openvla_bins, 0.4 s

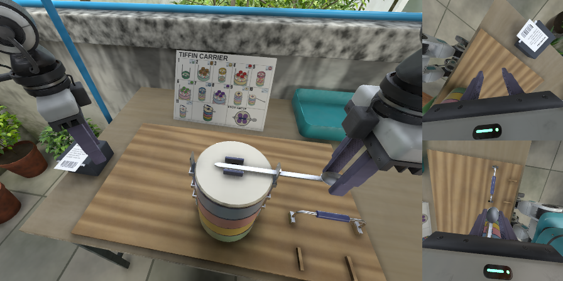R 240 76 345, 0 69 72, -17 71 -68, 33. L -279 22 429, 0 69 72, -59 -59 56, 55. Base. Camera 548, 0 -69 -72

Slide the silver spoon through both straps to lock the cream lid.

102 124 131 129 128 126 1 128 128 128 128 128 128 110 128 128 128
